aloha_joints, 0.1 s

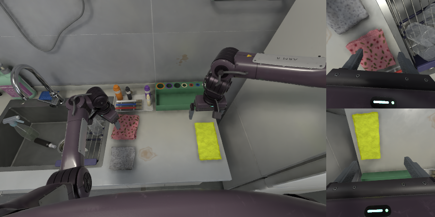R joints 91 42 -110 98 -70 -2 145, 474 -202 229, 0 0 -100, 0 100 0, 110. L joints 21 3 10 69 -64 -91 17, 526 241 112, -1 0 -100, 58 81 0, 82. Torso joints 912. Base. Camera 128 -4 811, 56 -3 -83, -5 -100 0
[0.371, 0.060, 0.181, 1.199, -1.109, -1.586, 0.299, 0.75, 1.589, 0.740, -1.925, 1.710, -1.229, -0.035, 2.533, 1.00, 0.912, 0.000, 0.000, 0.000]

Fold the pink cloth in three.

[0.378, 0.103, 0.128, 1.168, -1.140, -1.522, 0.233, 0.70, 1.589, 0.740, -1.925, 1.711, -1.229, -0.035, 2.533, 1.00, 0.912, 0.000, 0.000, 0.000]
